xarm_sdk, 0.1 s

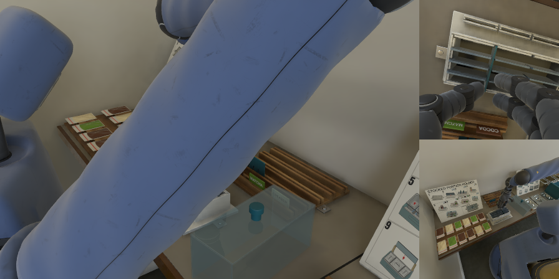R 412 144 88, -3 5 -100, -49 87 6, 11, tips 0 -18 176, 15 16 178, -15 16 178. Base. Camera 234 -607 518, 23 87 -44, 97 -25 -1
arm.set_servo_cartesian([411.7, 144.2, 88.1, 176.7, -0.3, -150.8])
arm.set_gripper_position(63)
arm.move_thumb(0.0, -17.8, 176.3)
arm.move_index(15.2, 16.2, 177.9)
arm.move_middle(-15.2, 16.0, 177.8)
base.move(0.0, 0.0, 0.0)

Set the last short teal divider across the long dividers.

arm.set_servo_cartesian([439.7, 156.0, 88.2, 177.0, 0.0, -135.8])
arm.set_gripper_position(64)
arm.move_thumb(0.0, -17.9, 176.3)
arm.move_index(15.2, 16.1, 177.9)
arm.move_middle(-15.2, 16.1, 177.8)
